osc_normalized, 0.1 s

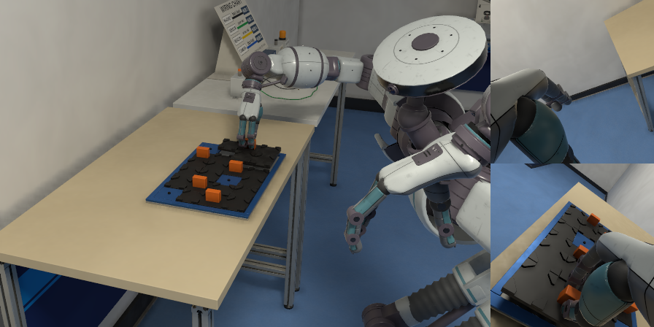R 551 -448 61, 0 1 -100, 29 96 1, 13, tips 22 42 153, 30 75 155, 5 75 154. L 329 503 306, 0 0 -100, -100 0 0, 119, tips 21 14 152, 30 -130 154, 6 -130 154. Base. Camera 574 1221 761, 0 -91 -42, -100 0 2

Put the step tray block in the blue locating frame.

[0.005, -0.001, -0.007, 0.030, -0.005, 0.014, 1.00, 0.000, 0.000, 0.000, 0.000, 0.000, 0.000, 0.000, 0.000, 0.000, 0.000, 0.000, 0.000, 0.000, 0.000, 0.000, -1.00, 0.000, 0.000, 0.000, 0.000, 0.000, 0.000, 0.000, 0.000, 0.000, 0.000, 0.000, 0.000]
